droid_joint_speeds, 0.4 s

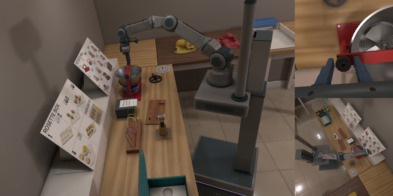R joints 17 58 33 51 -29 77 -15, 738 -40 207, 0 -1 -100, -42 91 -1, 39. Torso joints 595. Base. Camera -164 1330 995, 41 -71 -58, -90 -42 -13

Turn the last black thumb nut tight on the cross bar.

[0.14, 0.09, 0.39, 0.01, -0.34, 0.08, -2.06, 0.65, -0.001, 0.000, 0.000, 0.000]
